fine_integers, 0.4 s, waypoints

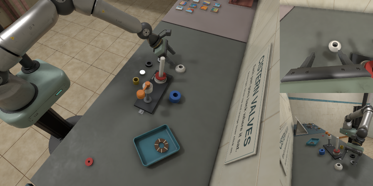R 542 591 47, 66 24 -71, 34 -94 0, 78. Camera 712 -33 646, -30 46 -83, 87 49 -4
54195,59118,4739,-27449,-4870,-11353,7822

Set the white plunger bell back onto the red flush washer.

58445,56737,4689,-27455,-4867,-11342,7822
